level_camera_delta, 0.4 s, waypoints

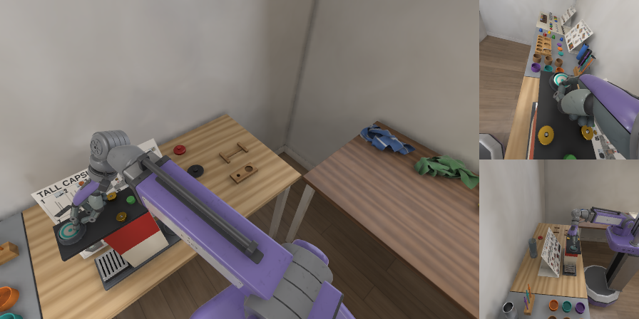R -379 585 297, 15 96 -25, -97 10 -22, 0, tips 33 78 94, 29 110 116, 6 29 74, -8 26 69, -19 29 65. Base. Camera 894, 0 75 66, 100 0 0

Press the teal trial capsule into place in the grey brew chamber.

R488500509500500500500t500501500i499500500m500500500r500500500l501500500 B500500500
